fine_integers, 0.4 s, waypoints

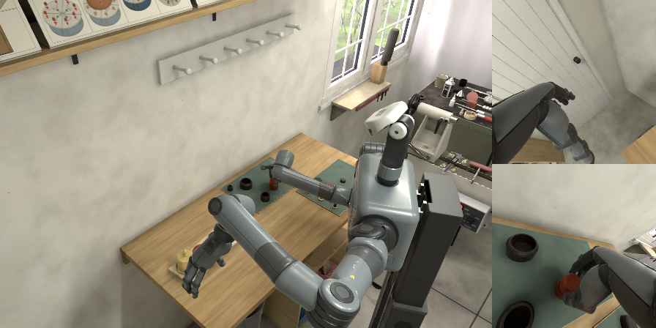R 450 -475 935, 0 0 -100, 32 -95 0, 34, tips 16 22 123, 26 72 124, 6 71 124, -14 43 56. L 507 341 1230, 0 -1 -100, -56 -83 1, 96, tips 17 13 122, 29 -106 123, 6 -107 125, -18 -107 121. Camera 237 1042 2169, 18 -78 -60, -97 -24 2
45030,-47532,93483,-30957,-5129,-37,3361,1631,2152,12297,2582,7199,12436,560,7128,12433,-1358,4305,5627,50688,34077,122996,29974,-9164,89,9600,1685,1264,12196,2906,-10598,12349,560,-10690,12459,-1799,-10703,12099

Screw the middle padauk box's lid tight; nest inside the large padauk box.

44998,-47641,93789,-28836,-12424,83,1871,2138,5656,10998,2379,5231,11873,560,5451,11831,-1342,4263,5665,50712,33918,123040,29977,-9171,79,9600,1684,1264,12196,2906,-10598,12349,560,-10690,12459,-1799,-10703,12099
